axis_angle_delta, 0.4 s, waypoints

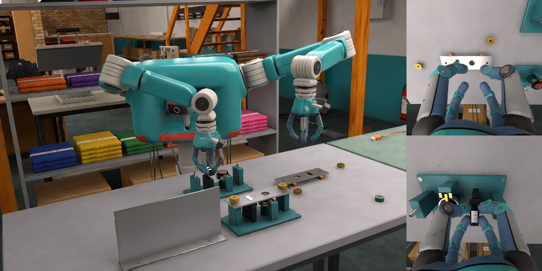R 431 71 82, 0 1 -100, -33 -95 -1, 20, tips 0 -16 123, 18 0 123, 0 18 122, -16 0 123. L 409 370 165, -1 0 -100, 94 -34 -1, 33, tips 0 23 123, 23 0 123, 0 -24 123, -23 0 123. Camera 1581 59 522, -96 0 -28, 1 100 -5

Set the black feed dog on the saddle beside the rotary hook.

right position: -0.1 -0.4 -0.6; rotation: -0.75 0.60 -0.28 0.6; gripper: 0.6; thumb: 0.0 1.2 -0.6; index: -1.7 -0.1 -0.9; middle: 0.2 -1.6 -0.9; ring: 1.4 -0.1 -0.7
left position: -0.1 0.0 0.0; rotation: -0.42 -0.88 0.21 0.5; gripper: 3.3; index: 0.0 0.0 0.0; middle: 0.0 0.0 0.0; ring: 0.0 0.0 0.0
